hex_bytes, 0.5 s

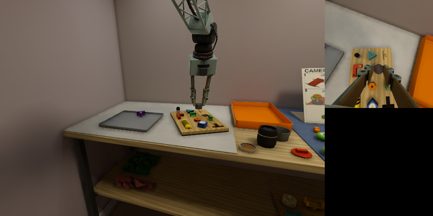R 188 223 853, 1 96 30, 100 1 -6, 36. Base. Camera 327, -1 29 96, 100 4 0

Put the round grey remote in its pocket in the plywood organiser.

78D98F98F800800800D2D800800800
